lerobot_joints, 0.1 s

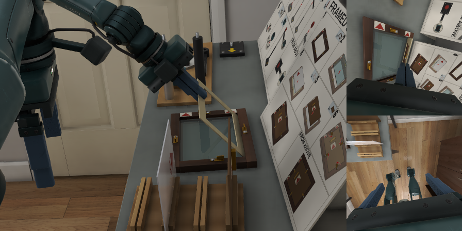R joints 97 35 -81 123 -78 98 -91, 339 -95 1054, 0 0 -100, 0 -100 0, 110. L joints 87 61 -108 98 -128 39 142, 583 313 903, 64 -8 -76, 76 -9 65, 1. Torso joints 408. Base. Camera 461 -725 1415, 5 88 -47, 99 -11 -9
{"right_j1.pos": 96.6, "right_j2.pos": 35.2, "right_j3.pos": -80.9, "right_j4.pos": 122.6, "right_j5.pos": -78.4, "right_j6.pos": 97.8, "right_j7.pos": -91.3, "right_grip.pos": 100, "left_j1.pos": 86.9, "left_j2.pos": 60.5, "left_j3.pos": -108.2, "left_j4.pos": 98.1, "left_j5.pos": -127.8, "left_j6.pos": 38.6, "left_j7.pos": 142.4, "left_grip.pos": 1, "t1.pos": 408.2, "forward.pos": 0.0, "left.pos": 0.0, "turn_left.pos": 0.0}

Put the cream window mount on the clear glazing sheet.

{"right_j1.pos": 96.6, "right_j2.pos": 35.2, "right_j3.pos": -80.9, "right_j4.pos": 122.6, "right_j5.pos": -78.4, "right_j6.pos": 97.8, "right_j7.pos": -91.3, "right_grip.pos": 100, "left_j1.pos": 86.9, "left_j2.pos": 60.1, "left_j3.pos": -108.2, "left_j4.pos": 97.7, "left_j5.pos": -127.3, "left_j6.pos": 38.7, "left_j7.pos": 142.0, "left_grip.pos": 23, "t1.pos": 408.2, "forward.pos": 0.0, "left.pos": 0.0, "turn_left.pos": 0.0}
